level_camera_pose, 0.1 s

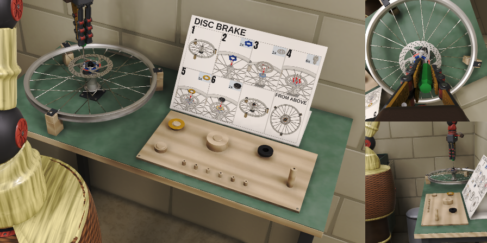R -273 768 1341, 0 100 0, -64 0 77, 21. Base. Camera 969, 3 63 78, 100 -4 0
R432692585500600500436500577021 B500500500

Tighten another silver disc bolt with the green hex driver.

R432692585500600500410500543012
